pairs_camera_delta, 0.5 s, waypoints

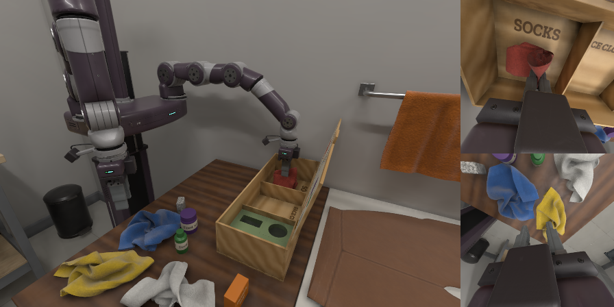R -280 120 570, 1 91 41, 27 39 -88, 36. L 228 79 900, 3 90 43, -45 39 -80, 8. Base. Camera 532, -1 -91 -41

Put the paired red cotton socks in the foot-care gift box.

R: position x=+0 y=+0 z=+0 | L: position x=+15 y=+3 z=+29 rotation rx=+1.8 ry=+0.0 rz=-0.7 grip=-2 | base forward=+0 left=+0 turn_left=+0.1
